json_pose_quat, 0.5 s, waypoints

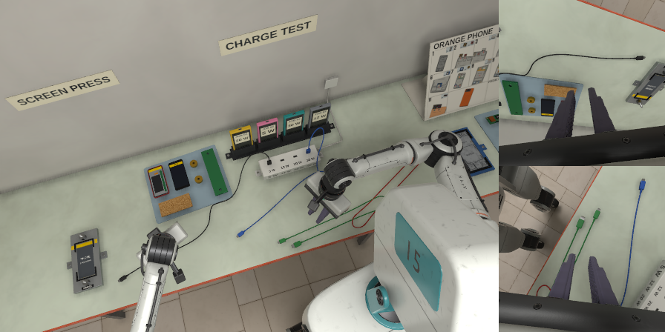R 364 -46 129, -3 16 -99, 98 22 1, 25. L 490 402 190, 42 11 -90, -25 97 0, 25. Base. Camera 105 226 1215, 42 -13 -90, -44 -90 -7
{"right": {"position": [0.364, -0.046, 0.129], "rotation": [0.062, -0.622, -0.779, -0.056], "gripper": 0.025}, "left": {"position": [0.490, 0.402, 0.190], "rotation": [0.221, -0.122, 0.967, 0.027], "gripper": 0.025}, "base": [0.000, 0.000, 0.000]}

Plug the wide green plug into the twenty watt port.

{"right": {"position": [0.334, -0.014, 0.069], "rotation": [0.156, -0.706, -0.671, -0.165]}}
